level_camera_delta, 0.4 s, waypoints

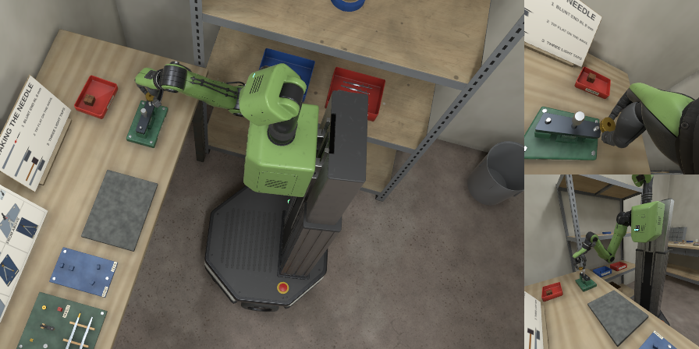R -247 1664 900, 0 100 1, -82 0 57, 14, tips 15 24 124, 15 62 126, 6 44 63, -10 43 55. Base. Camera 1774, 6 93 36, 100 -7 0

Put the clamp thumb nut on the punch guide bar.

R496508489499493500486t502514497i502486496m500500500r500500500 B500500500
